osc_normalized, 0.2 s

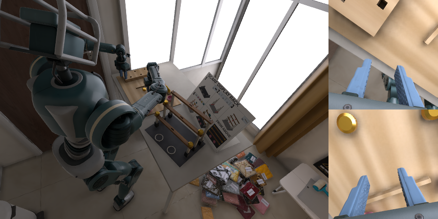R 542 60 67, 1 -1 -100, 87 -50 1, 45. L 482 301 105, -1 0 -100, 4 -100 0, 38. Base. Camera -117 -543 869, 54 39 -74, 65 -76 8

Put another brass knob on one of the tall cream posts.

[0.000, 0.000, 0.000, 0.000, 0.000, 0.000, 0.17, 0.002, 0.002, 0.002, 0.000, 0.000, 0.000, 0.31, 0.108, 0.022, 0.128]
